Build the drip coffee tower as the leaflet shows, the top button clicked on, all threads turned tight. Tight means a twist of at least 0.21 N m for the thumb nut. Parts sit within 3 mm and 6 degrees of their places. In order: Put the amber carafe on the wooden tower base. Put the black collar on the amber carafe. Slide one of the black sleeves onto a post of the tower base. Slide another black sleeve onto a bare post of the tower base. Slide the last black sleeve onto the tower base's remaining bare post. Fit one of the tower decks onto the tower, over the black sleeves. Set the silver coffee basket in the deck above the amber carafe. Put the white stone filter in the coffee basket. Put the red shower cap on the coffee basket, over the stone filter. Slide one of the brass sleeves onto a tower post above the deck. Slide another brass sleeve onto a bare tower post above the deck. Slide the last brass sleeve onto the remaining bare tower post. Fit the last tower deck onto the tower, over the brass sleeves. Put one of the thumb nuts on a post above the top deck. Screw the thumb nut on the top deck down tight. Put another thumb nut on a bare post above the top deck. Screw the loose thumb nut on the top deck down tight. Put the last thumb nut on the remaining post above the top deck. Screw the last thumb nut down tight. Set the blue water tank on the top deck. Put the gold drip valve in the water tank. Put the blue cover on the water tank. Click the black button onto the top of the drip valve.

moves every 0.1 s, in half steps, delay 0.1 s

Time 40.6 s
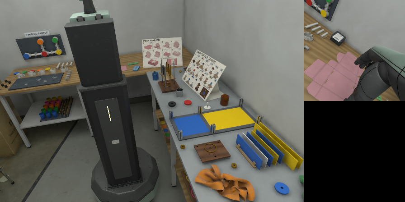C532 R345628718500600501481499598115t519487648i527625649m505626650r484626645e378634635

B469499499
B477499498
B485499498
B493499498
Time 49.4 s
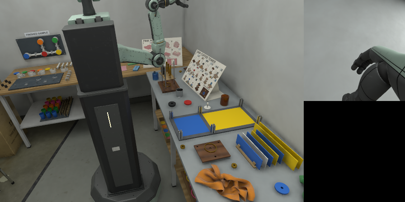C532 R562540609578551537556417495068t520513649i531599650m508599650r487549580e500623584

R578568479492510520500
R579568477490510521500
R578568476492510523500
R576566474493510521500
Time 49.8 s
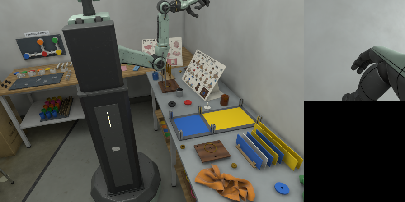C532 R580556603570565528569427496068t520513649i531599650m508599650r487549580e502625577

R576566474493510521500
R578566473492510523500
R576566472492508523500
R575568470493508524500
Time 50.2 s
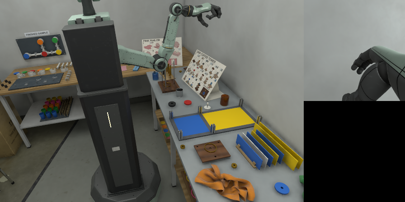C532 R596572597559578519580440495068t520513649i531599650m508599650r487549580e504624572

R575568470492508525500
R576566469492510525500
R573566469493510527500
R566562467492508528500
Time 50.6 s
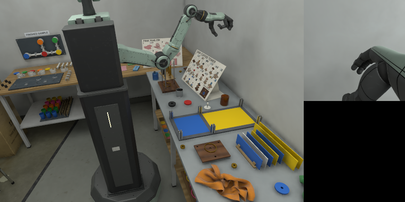C532 R612588590542590511591458492068t520513649i531599650m508599650r487549580e508617568

R557558469492506528500
R547550470494506528500
R535544473494506528500
R527540476494504525500
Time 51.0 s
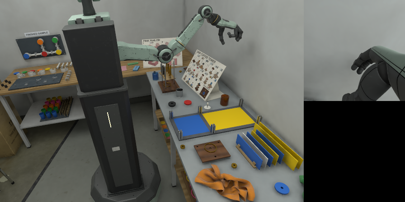C532 R622601583521598505597480490068t520513649i531599650m508599650r487549580e513603565

R518536479494504525500
R511532480493504524500
R506528486496502518500
R501526490497502511500
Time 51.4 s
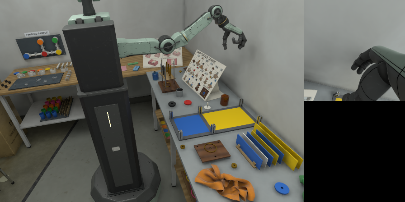C532 R624609579502600501599498488068t520513649i531599650m508599650r487549580e516589563

R501522496
R500518500499500501500
R499512501
R500502500
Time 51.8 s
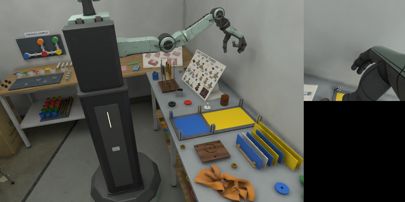C532 R624613578500600500599500488068t520513649i531599650m508599650r487549580e516589563

hold
hold
hold
R500506500e499508499
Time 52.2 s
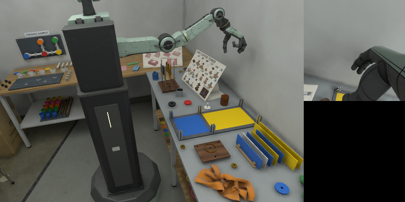C532 R625613578500600500599500488068t520513649i531599650m508599650r487549580e516589563

R500518500e499520499
R499534501e500536500
R499544501e500546500
R500554500e499554499
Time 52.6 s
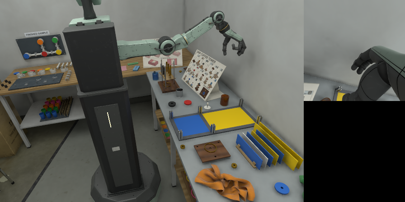C532 R624620578500600500599500488068t520513649i531599650m508599650r487549580e516596563

R500556500e499554499
R500548500e499548499
R500540500e500542500
R499540499e500544500
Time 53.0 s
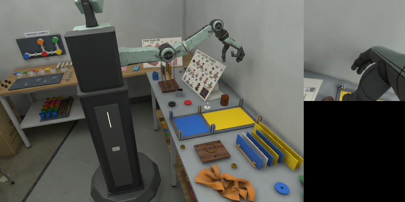C532 R625631578500600500599500488068t520513649i531599650m508599650r487549580e516607563

R499542499e500546500
R500542500e500542500
R500532500e500534500
R499516501
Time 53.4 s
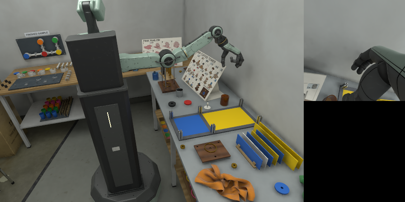C532 R625640578500600500599500488068t520513649i531599650m508599650r487549580e516616563

hold
hold
hold
hold
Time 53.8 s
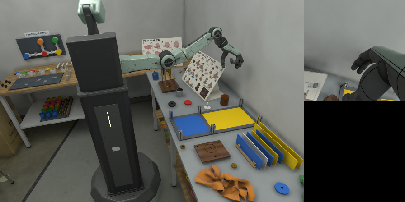C532 R624640578500600500599500488068t520513649i531599650m508599650r487549580e516616563

hold
R493510487
R487520476
R484534467
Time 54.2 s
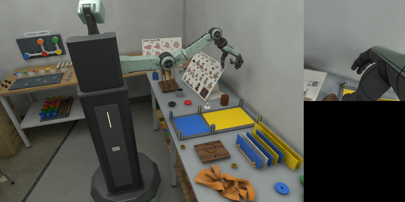C532 R623642576500600500599500488068t520513649i531599650m508599650r487549580e516621561

R484544467
R490562479
R496574493
R500582500
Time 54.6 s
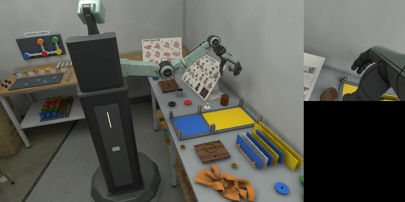C532 R621655571500600500599500488068t520513649i531599650m508599650r487549580e513634559

R500584500
R500584500
R500584500501500499500
R499582501
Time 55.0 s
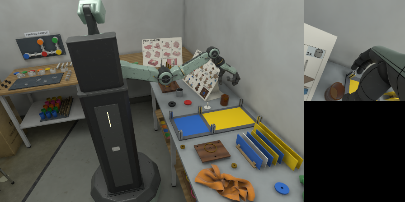C532 R621674571500600500599500488068t520513649i531599650m508599650r487549580e510645558

R497578500
R499564499
R500546500
R500530500
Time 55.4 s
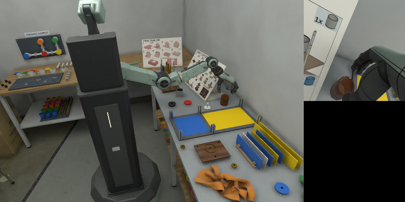C532 R621688571500600500599500488068t520513649i531599650m508599650r487549580e508651558

R500518500
R500510500
hold
hold
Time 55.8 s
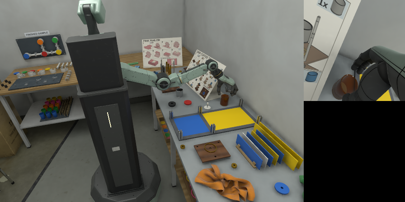C532 R621691571500600500599500488068t520513649i531599650m508599650r487549580e507652558

hold
R497510500
R497522500
R497528500
